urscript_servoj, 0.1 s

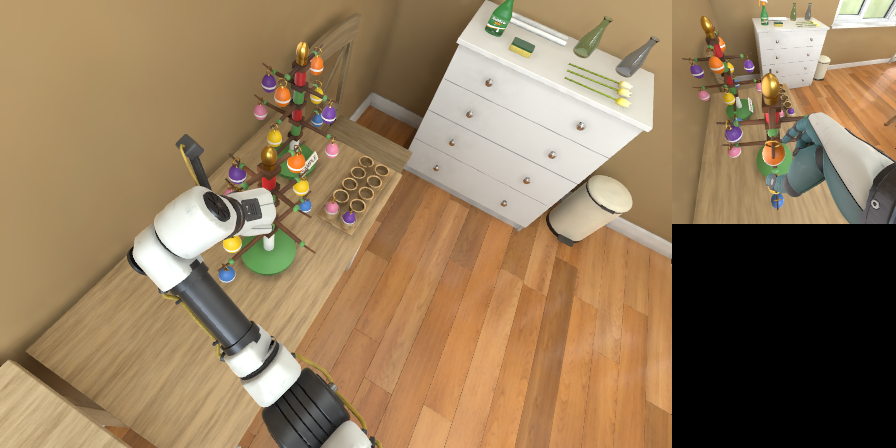R joints 64 18 58 -31 -103 110, 604 -519 326, 48 -20 -86, -55 -82 -12, 35, tips 16 12 125, 15 81 126, 7 43 71, -10 42 62, -22 40 56. Torso joints 338. Base. Camera 343 -235 904, 14 -52 -84, -86 -49 16
servoj([1.1084, 0.3118, 1.0078, -0.5356, -1.7941, 1.9156])
rq_move(161)
set_thumb([0.016, 0.012, 0.125])
set_index([0.015, 0.081, 0.126])
set_middle([0.007, 0.043, 0.071])
set_ring([-0.010, 0.042, 0.062])
set_little([-0.022, 0.040, 0.056])
set_torso([0.338])
set_base([0.000, 0.000, 0.0000])

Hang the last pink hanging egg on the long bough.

servoj([1.0701, 0.3116, 1.1259, -0.5358, -1.8596, 1.8677])
rq_move(164)
set_thumb([0.015, 0.013, 0.124])
set_index([0.015, 0.080, 0.125])
set_middle([0.007, 0.043, 0.073])
set_ring([-0.010, 0.042, 0.063])
set_little([-0.021, 0.040, 0.057])
